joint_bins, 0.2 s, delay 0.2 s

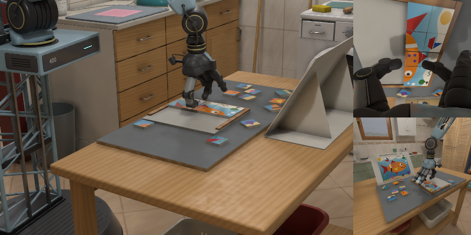R joints 13 39 24 115 -21 30 -61, 653 89 55, 1 8 -100, 7 99 8, 46, tips 0 -36 158, 30 119 162, 0 34 160, -30 119 162. Torso joints 493. Camera 1407 -1544 667, -43 83 -35, 89 45 -3

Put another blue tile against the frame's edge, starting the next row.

152 127 143 139 108 132 72 79 128 128 128 128 129 127 128 128 128 128 128 128 128
